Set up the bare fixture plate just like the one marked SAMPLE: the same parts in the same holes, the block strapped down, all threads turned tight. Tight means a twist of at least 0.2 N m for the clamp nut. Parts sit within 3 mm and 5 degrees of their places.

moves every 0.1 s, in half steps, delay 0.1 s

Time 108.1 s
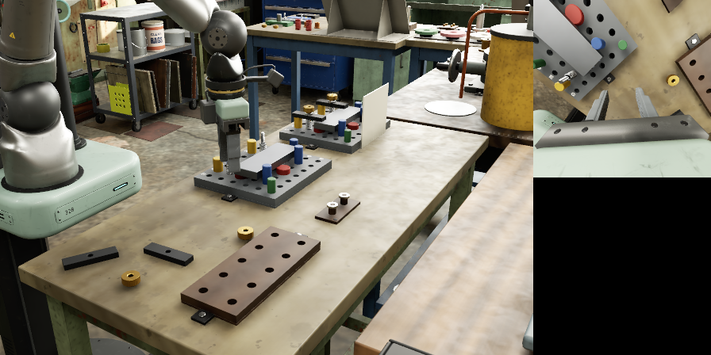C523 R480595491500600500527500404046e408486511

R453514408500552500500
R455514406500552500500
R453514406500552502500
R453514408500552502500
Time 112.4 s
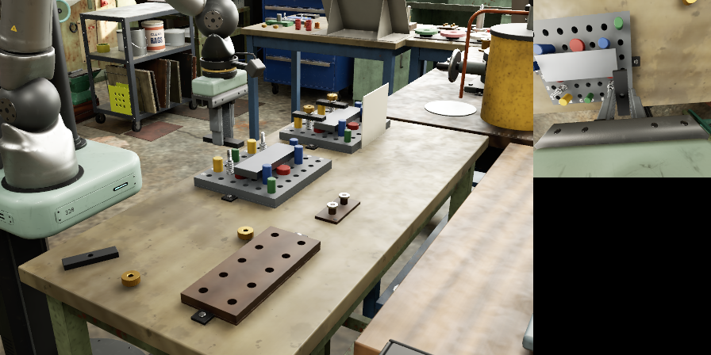C523 R478591517500600499444500417022e402482525

R504524510
R500508502
hold
hold
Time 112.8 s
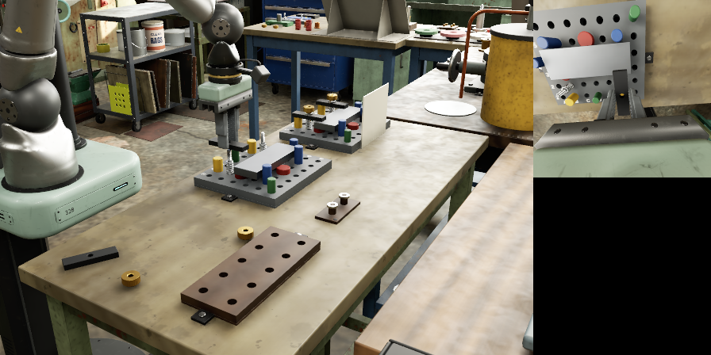C523 R479595521500600500444500417022e406483524

hold
hold
R502502500
R502506502
R502508502
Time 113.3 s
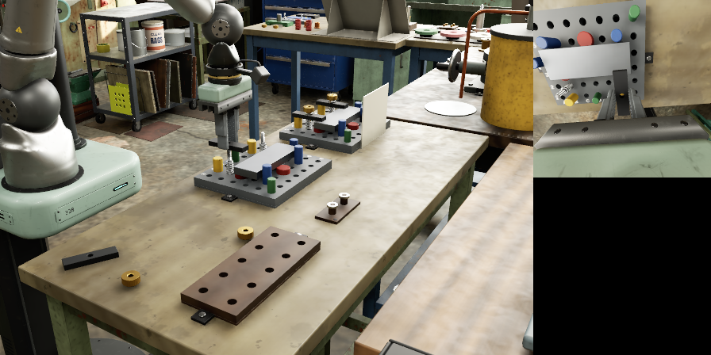C523 R479595521500600500444500417022e406483524

R500510500
R500516500
R500522500
R498524500
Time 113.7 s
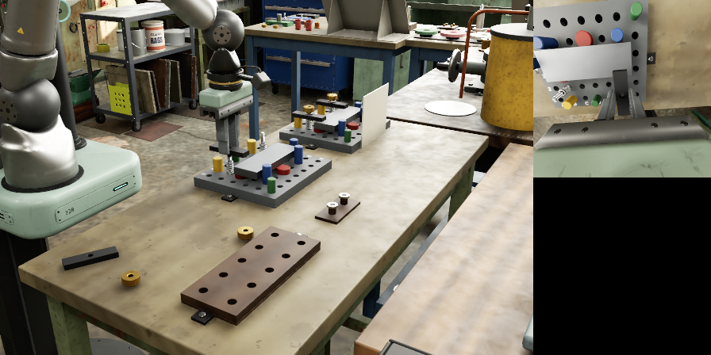C523 R479599522500600500444500417022e408484523

R498522500
R500514500
hold
hold
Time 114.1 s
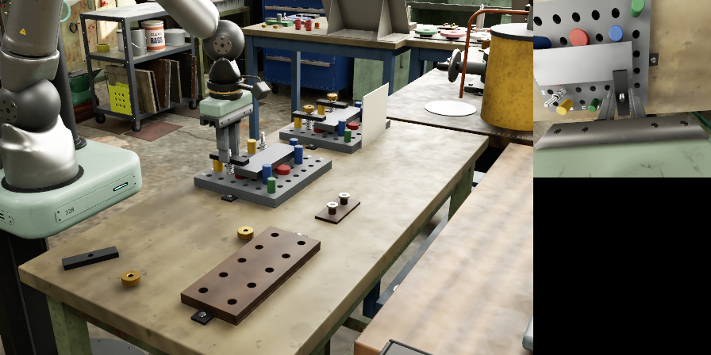C523 R479602522500600500444500417022e410485522

R500502500500500500516
hold
hold
hold
R500486500
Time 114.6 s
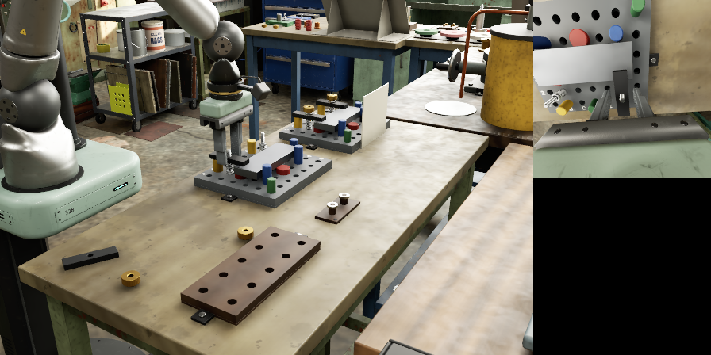C523 R479603522500600500444500417038e411485522

R500464500
R492448486500496500500
R477446465500486500500
R462462441500476500500
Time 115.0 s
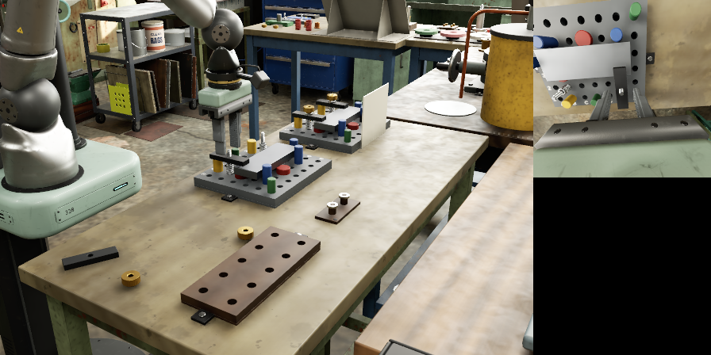C523 R478596520500600500446500416038e406483524

R449490426500470502500
R443510416500466502508
R443516414500466500500
R443514414498466500500
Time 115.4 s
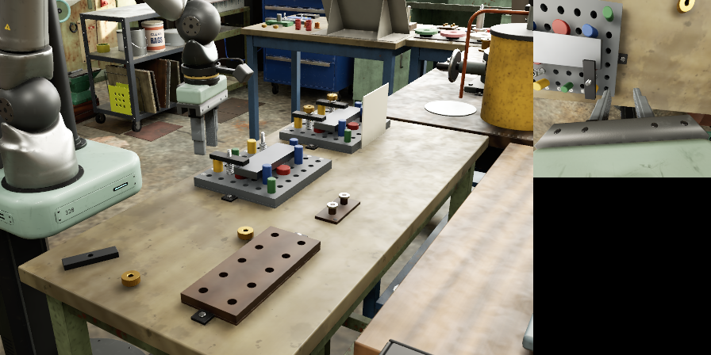C523 R468592505500600500465500406042e397481525

R443514414498464500500
R441514416500464500500
R443514414500466500500
R443516414498466500500
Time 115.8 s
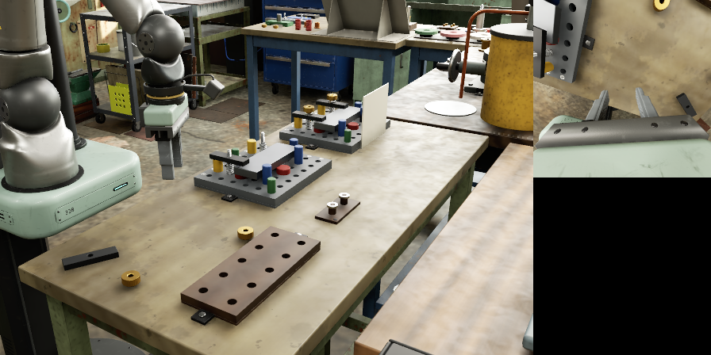C523 R455595487500600501491501400046e393481523

R441516414498464502500
R441514414498464502500
R443514414500464500500
R445516416500466500500
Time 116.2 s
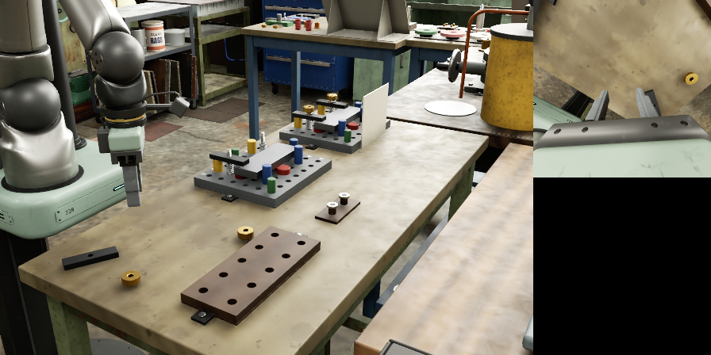C523 R441599468500600500518500402046e393481517

R447518418498468500500
R458524437498474500500e496512454
R473534463500484500500e500512458
R487530482500492500500
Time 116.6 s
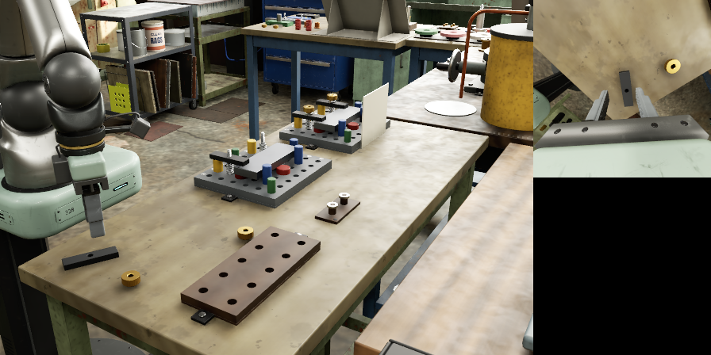C523 R429603451500600500541500409046e393484507

hold
R500502500
hold
R500500500
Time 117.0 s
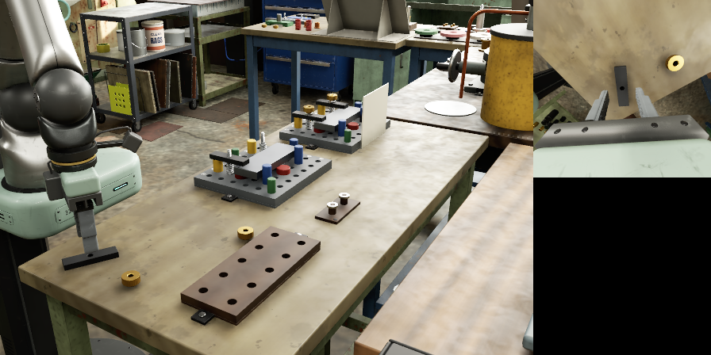C523 R428607449500600500544500410046e394485503

R500508500
R500526500
R500534500
R500532500
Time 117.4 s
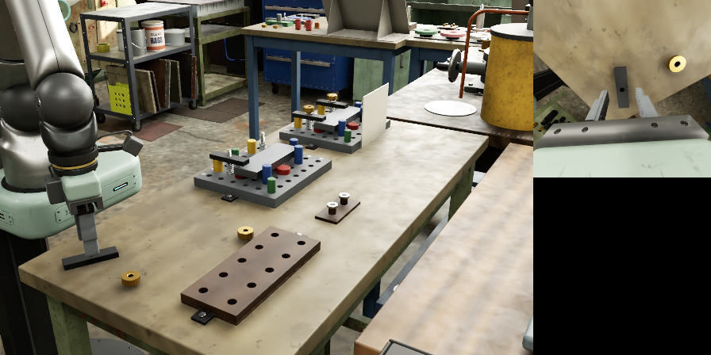C523 R428610449500600500544500410046e394486502

R500522500498500500500
hold
hold
hold
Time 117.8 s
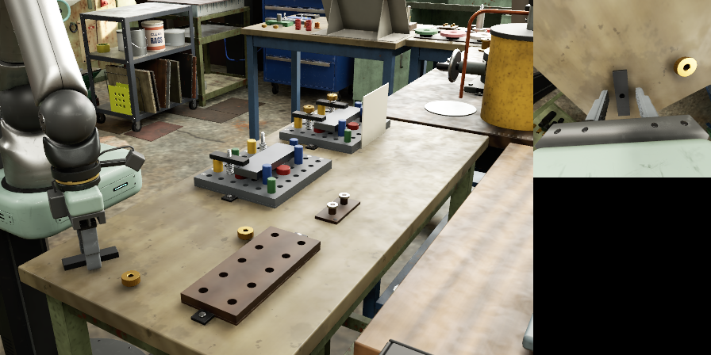C523 R428615449500600500544500410046e396487499

R500500500500500500460
R500500500500500500460
R500500500500500500475
hold
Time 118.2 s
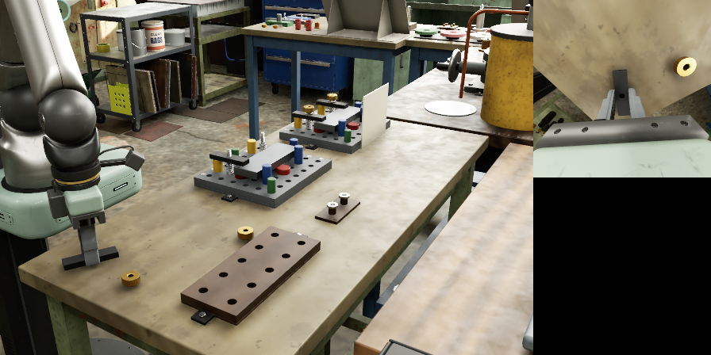C523 R428614449500600500544500410022e396487499

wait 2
R502478502
R508456510500502500500
R523452537500512500500
R542458563500520500500
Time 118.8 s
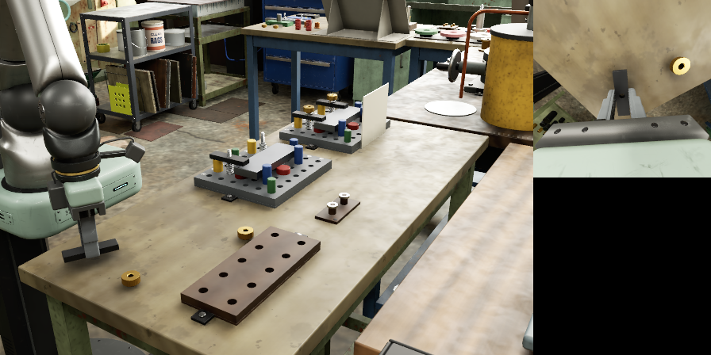C523 R428610450500600500543500410022e395485502

R553468578500522500500
R555476582502524500500
R555482582502526500500
R555482584500526500500
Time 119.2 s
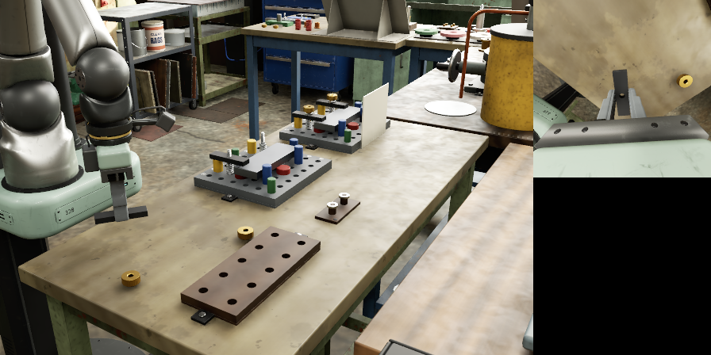C523 R440602465500600500528500404022e394482514

R555482584500526500500
R557482584502526500500
R557482584502526500500
R557480584500526498500
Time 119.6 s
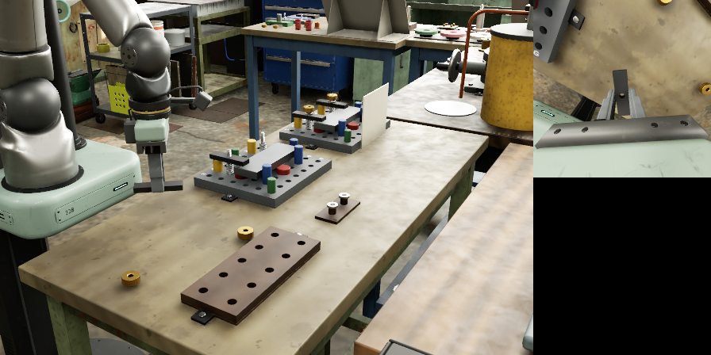C523 R452599484499600500508500400022e394481521

R555480584500526498500
R555482584502526500500
R557482584502524500500
R555482584500524500500
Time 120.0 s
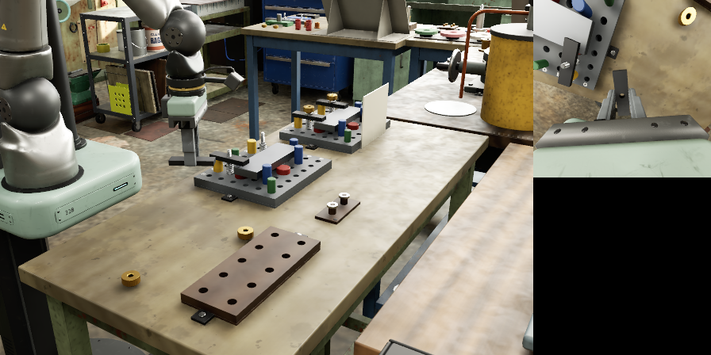C523 R465594502500600500487500401022e397481524

R555482582500526500500
R557482584502526500500
R557482584502526498500
R555482584500526498500
